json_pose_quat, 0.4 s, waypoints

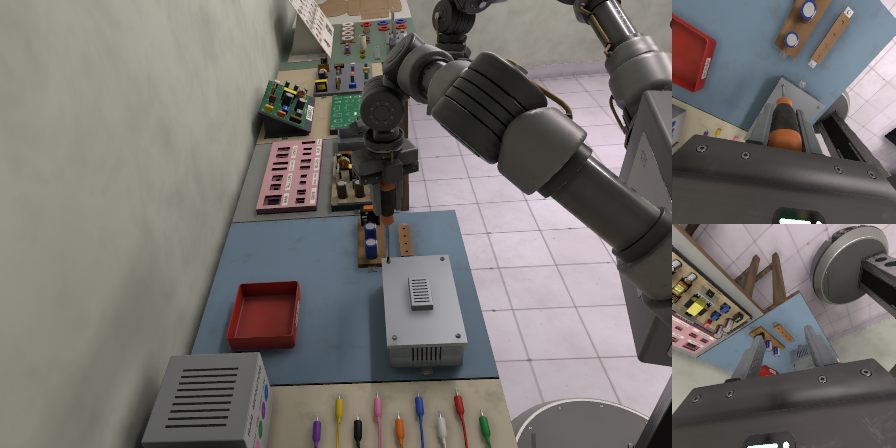R 478 -412 233, 4 34 -94, -99 12 0, 55. L 543 -42 215, 0 0 -100, -83 -55 0, 29. Camera 372 720 782, 27 -74 -61, -96 -27 -10
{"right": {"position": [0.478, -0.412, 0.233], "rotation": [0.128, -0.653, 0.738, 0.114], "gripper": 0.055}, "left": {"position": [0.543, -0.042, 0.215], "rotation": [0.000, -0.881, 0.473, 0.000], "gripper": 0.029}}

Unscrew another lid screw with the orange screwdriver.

{"right": {"position": [0.479, -0.412, 0.233]}, "left": {"position": [0.544, -0.043, 0.214], "rotation": [0.001, -1.000, 0.012, 0.000], "gripper": 0.000}}
